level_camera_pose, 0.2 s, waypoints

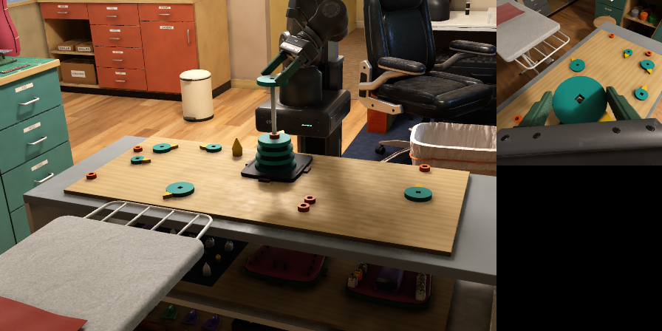R 46 384 1528, -74 61 -30, -37 0 93, 81. Base. Camera 662, -2 38 92, 100 5 0
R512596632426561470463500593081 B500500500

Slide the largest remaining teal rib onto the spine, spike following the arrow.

R511606632426561471463500593071 B501500500
